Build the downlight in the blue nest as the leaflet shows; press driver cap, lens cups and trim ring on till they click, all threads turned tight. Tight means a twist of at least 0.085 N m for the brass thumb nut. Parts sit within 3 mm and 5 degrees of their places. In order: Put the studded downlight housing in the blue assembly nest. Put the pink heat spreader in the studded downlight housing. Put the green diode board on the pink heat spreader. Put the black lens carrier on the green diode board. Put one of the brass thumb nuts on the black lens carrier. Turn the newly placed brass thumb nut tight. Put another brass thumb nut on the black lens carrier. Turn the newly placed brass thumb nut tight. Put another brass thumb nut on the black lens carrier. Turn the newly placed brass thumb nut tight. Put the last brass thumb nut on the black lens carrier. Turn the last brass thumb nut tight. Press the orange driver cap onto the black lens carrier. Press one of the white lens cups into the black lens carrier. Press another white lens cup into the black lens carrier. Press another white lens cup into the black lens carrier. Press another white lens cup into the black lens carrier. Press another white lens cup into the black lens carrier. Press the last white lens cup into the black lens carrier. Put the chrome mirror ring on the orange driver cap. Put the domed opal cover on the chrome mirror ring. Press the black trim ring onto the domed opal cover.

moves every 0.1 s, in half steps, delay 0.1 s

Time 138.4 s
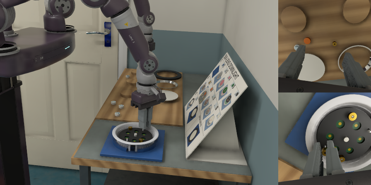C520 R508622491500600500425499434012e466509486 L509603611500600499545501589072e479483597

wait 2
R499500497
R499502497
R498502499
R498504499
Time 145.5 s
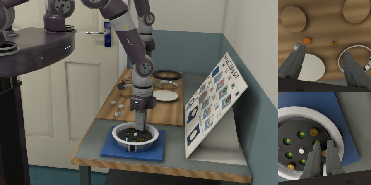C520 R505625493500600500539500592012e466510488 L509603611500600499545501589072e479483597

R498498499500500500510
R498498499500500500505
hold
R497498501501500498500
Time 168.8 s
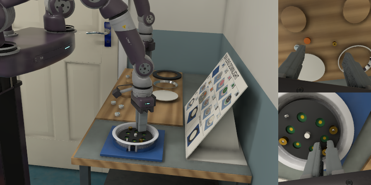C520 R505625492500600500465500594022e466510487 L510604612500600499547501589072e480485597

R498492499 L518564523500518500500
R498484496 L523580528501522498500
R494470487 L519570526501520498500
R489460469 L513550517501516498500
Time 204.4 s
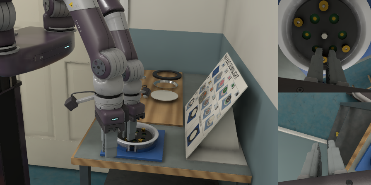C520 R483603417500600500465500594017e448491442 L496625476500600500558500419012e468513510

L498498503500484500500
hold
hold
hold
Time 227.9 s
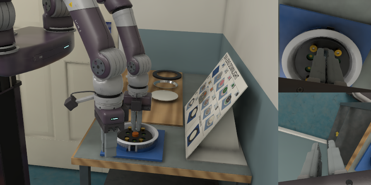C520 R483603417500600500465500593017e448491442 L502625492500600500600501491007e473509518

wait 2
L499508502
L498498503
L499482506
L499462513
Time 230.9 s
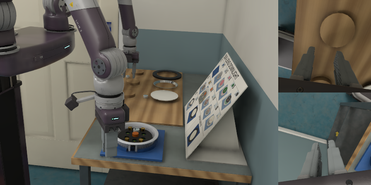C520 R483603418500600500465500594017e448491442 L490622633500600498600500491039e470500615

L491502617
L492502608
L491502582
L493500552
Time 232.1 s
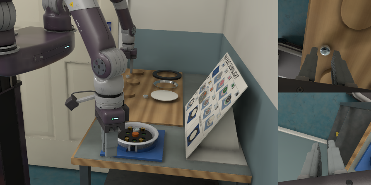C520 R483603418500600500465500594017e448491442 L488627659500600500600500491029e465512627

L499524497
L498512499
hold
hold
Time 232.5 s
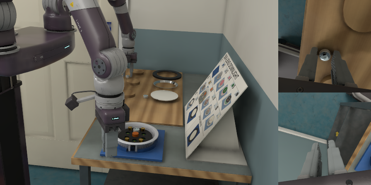C520 R483603418500600500465500594017e448491442 L488631659500600500600500491029e465515628

L498498499500500500487
L498498499
hold
hold
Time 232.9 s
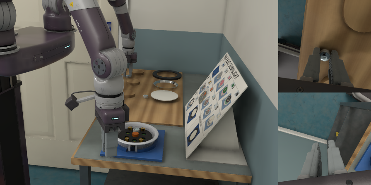C520 R483603418500600500465500594017e448491442 L488631659500600500600500491020e465515628

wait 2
L497488498
L497478493
L500464474
L502454452
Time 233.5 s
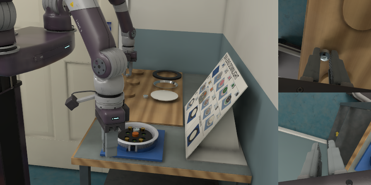C520 R483603418500600500465500594017e448491442 L488627657500600500600500491020e465510626

L503458424
L504468399
L504480384
L505492378
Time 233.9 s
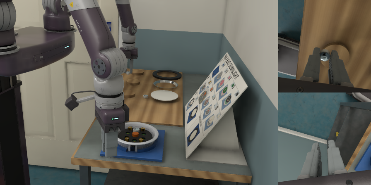C520 R483603418500600500465500594017e448491442 L489620637500600501600500491020e468499615

L506498377
L505498378
L503500377
L505500376
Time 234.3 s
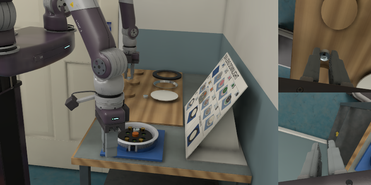C520 R483603418500600500465500594017e448491442 L491620611500600501600500491020e475495600

L506500377
L505500378
L506498377
L507498379
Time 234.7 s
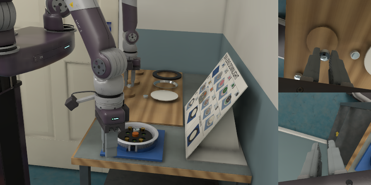C520 R483603418500600500465500594017e448491442 L493620584500600500600500491020e481493581

L508500378
L506500377
L509498376
L512496378
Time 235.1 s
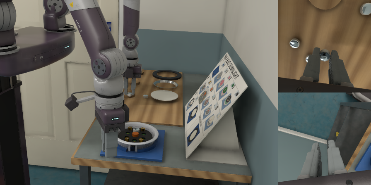C520 R483603417500600500465500594017e448491442 L494620558500600500600500491020e484493559

L511496380
L509498376
L509498376
L508498378
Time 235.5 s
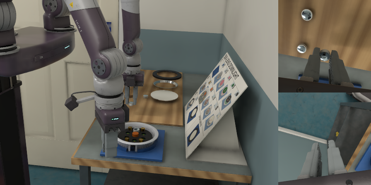C520 R483603417500600500465500594017e448491442 L496620532500600501600500491020e480494539

L505498378
L505500378
L506500377
L507498375
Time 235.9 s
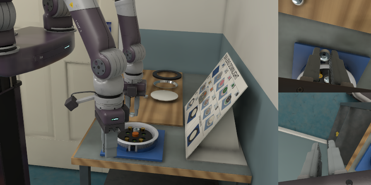C520 R483603417500600500465500594017e447491442 L498620505500600501600500491020e474499524

L508498378
L506500384
L504506406
L502510433
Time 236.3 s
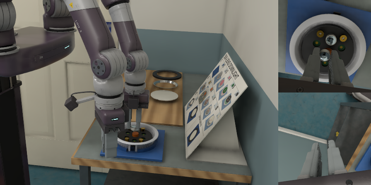C520 R483603417500600500465500594017e447491442 L500621482500600501600500491020e470507513

L501510461
L501508487
L499504497
hold
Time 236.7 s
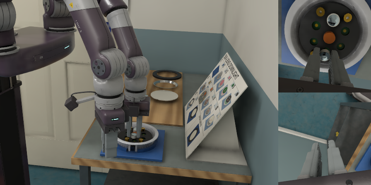C520 R483603417500600500465500594017e447491442 L500623476500600500600500491020e470512510

hold
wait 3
L500498504
L499498506
L500498504
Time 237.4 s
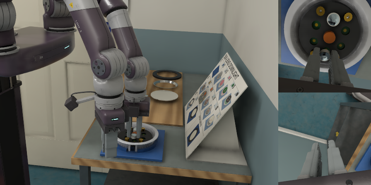C520 R483603417500600500465500594017e447491442 L500623476500600500600500491020e470512510

hold
hold
L501502503
L503506502
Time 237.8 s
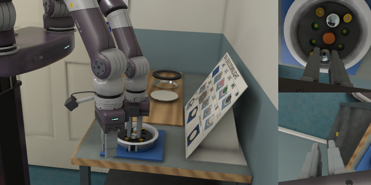C520 R483603417500600500465500594017e447491442 L500623476500600500600500491020e470512510

L502506501
L499504502
hold
L499500502500500500510
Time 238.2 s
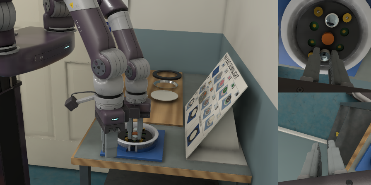C520 R483603417500600500465500594017e447491442 L501624476500600500600500491020e470513510

L499500502500500500505
hold
hold
L498496503
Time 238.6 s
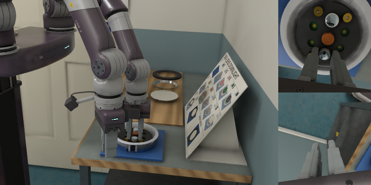C520 R483603417500600500465500594017e447491442 L501625476500600500600500491025e470514510

L498494503
L497492501
L497492501
hold
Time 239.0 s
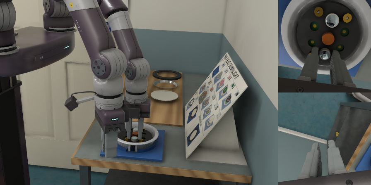C520 R483603417500600500465500594017e447491442 L500624476500600500600500491025e470513510

hold
L499498502500500500483
hold
hold
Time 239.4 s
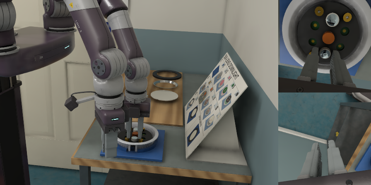C520 R483603417500600500465500594017e447491442 L500623476500600500600500491007e470513510

hold
L498500503
L498502503
L498504503
L499506502
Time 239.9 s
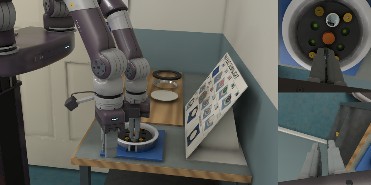C520 R483603417500600500465500594017e447491442 L500624476500600500600500491007e470513510

L499508502
L499508502
L499512502
L499514502
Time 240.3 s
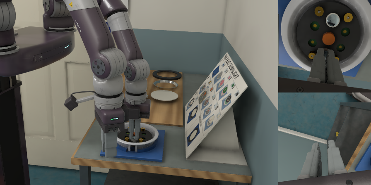C520 R483603417500600500465500594017e448491442 L500625476500600500600500491007e470514510

L499516502
hold
hold
L499508502
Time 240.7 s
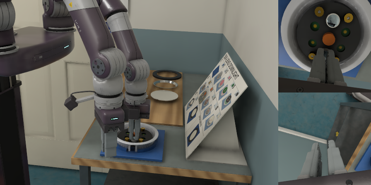C520 R483603417500600500465500593017e448491442 L500625476500600500600500491007e470515510

L499500502
L500482504
L500464512498498499500
L500460533498488499500
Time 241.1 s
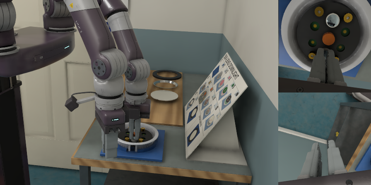C520 R484604417500600500465500594017e448491442 L501623476500600500600500491007e470510511

L503468559500478500500
L508484585502466501500
L513498605500458500532
L512504613500454500500
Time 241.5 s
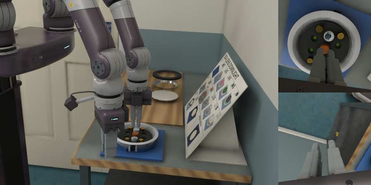C520 R483603417500600500465500594017e448491442 L502618490500600500599500511009e473501520

L511504618502452501500
L511506618502452501500
L511506618502454501500
L511506618500454500500
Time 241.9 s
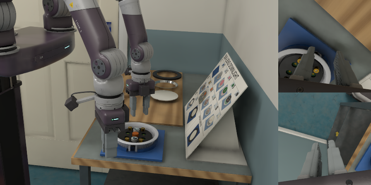C520 R483603417500600500465500594017e447491442 L505619515500600499589501545039e480497533

L511506618501452498500
L513506619503452499500
L512506616502454501500
L512506621502452501500
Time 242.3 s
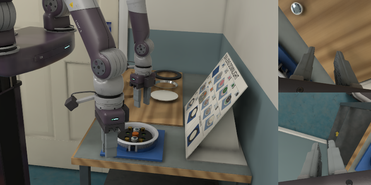C520 R483603417500600500465500594017e447491442 L507620540500600499568501573039e485496550

L513506619503452499500
L513506619503452499500
L511506618502454501500
L512506613501456498500
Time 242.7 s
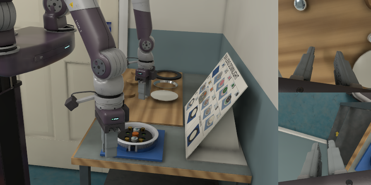C520 R483603417500600500465500594017e447491442 L510622565500600499538501592039e489498569

L512504606501458498500
L507504580503468499500
L505502553503478499500
L501500524
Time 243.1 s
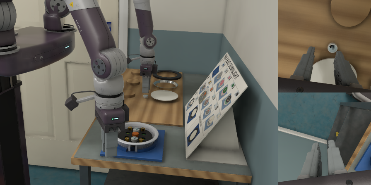C520 R483603418500600500465500594017e447491442 L512623585500600499512501599039e488499581

L499498509502496501500
hold
hold
hold
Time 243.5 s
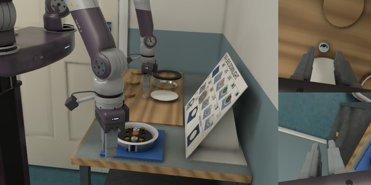C520 R483603417500600500465500594017e447491442 L512623587500600500509500600039e488499582

hold
L499500497
hold
hold
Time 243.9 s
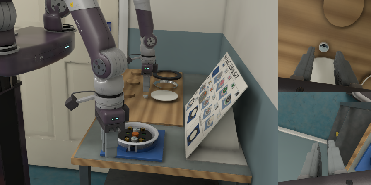C520 R483603418500600500465500594017e447491442 L512623587500600500509500600039e489500582

hold
L496508500500500500490
L496518500
L496526500
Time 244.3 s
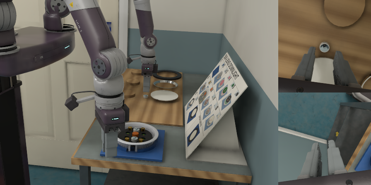C520 R483603418500600500465500594017e447491442 L512625587500600500509500600029e489502582

L494530499
L497524498
L497514498
L497504501
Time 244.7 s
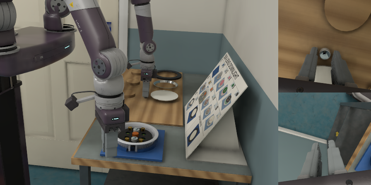C520 R483603418500600500465500594017e447491442 L512630586500600500509500600029e491506582

L497500501
hold
L498498499500500500487
hold
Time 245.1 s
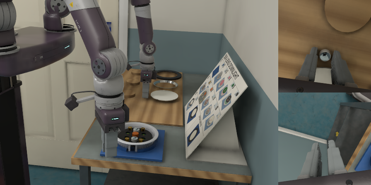C520 R483603418500600500465500594017e447491442 L512631586500600500509500600029e491506582

hold
hold
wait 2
L498490499
L499478494
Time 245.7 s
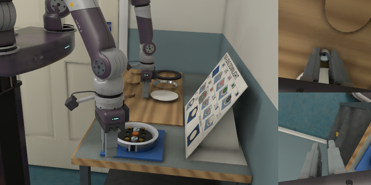C520 R483603418500600500465500594017e447491442 L512630586500600500509500600020e490506582

L496464476
L495454452500502500500
L495458421500506500500
L494468397498508499500
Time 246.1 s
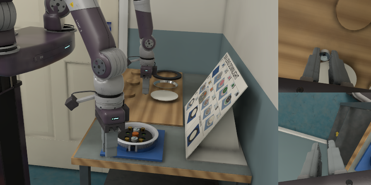C520 R483603418500600500465500594017e447491442 L511622576500600500511500599020e488498573

L494482385498512499500
L494492378497518501500
L493498375497520501500
L493498375497520501500
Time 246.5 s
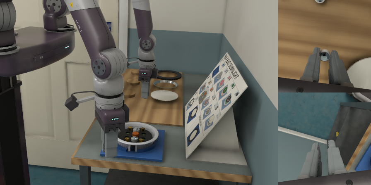C520 R483603417500600500465500594017e448491442 L510620550500600500522499598020e486496554

L493500375497520501500
L493500375497520501500
L493500375497520501500
L492500377498520499500
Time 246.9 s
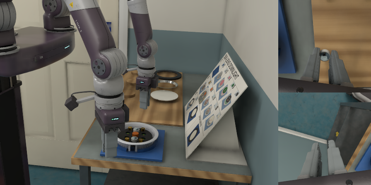C520 R483603417500600500465500594017e447491442 L509620523500600500536500593020e482499536

L493498375498520499500
L493498375497520501500
L494500378497520501500
L493502383497518501500
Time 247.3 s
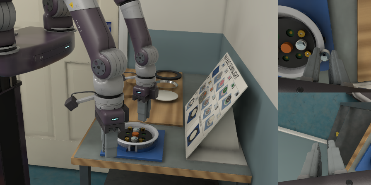C520 R483603417500600500465500594017e447491442 L508620496500600501550499587020e477505521

L493506401497516501500
L495508429497512501500
L498510458498508499500
L498508485
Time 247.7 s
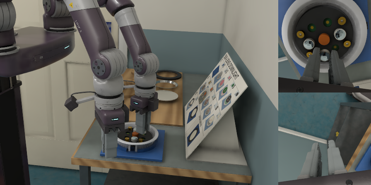C520 R483603417500600500465500594017e447491442 L507622480500600501557500582020e473513514

L499504497
hold
hold
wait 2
L498498503
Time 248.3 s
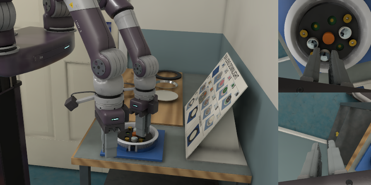C520 R483603417500600500465500594017e447491442 L507623480500600500558500582020e473513513

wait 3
L500502504
L501506506
L501506503
L499504502
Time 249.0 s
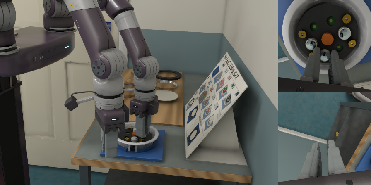C520 R483603417500600500465500594017e447491442 L508624480500600500558500582020e474514513

L498504503
L498502503500500500510
L499498502500500500505
L499498502
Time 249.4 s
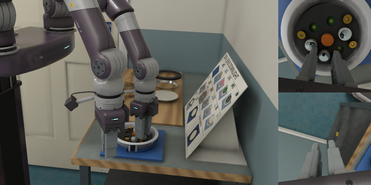C520 R483603417500600500465500594017e447491442 L507624480500600500558500582025e474515513

hold
hold
L499494502
L497490501498500499483
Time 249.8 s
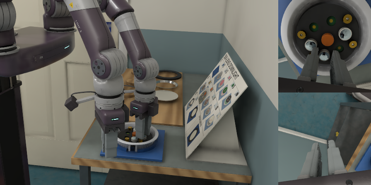C520 R483603417500600500465500594017e447491442 L507624480500600500558500582025e474515513

L497492501
hold
L499500502
L499504502
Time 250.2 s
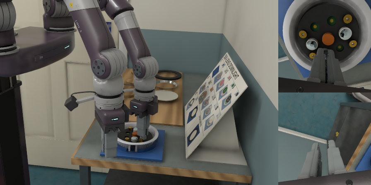C520 R483603417500600500465500594017e447491442 L507624480500600500558500582007e474514513

L499508502
L499508502
L499508502
L498512503
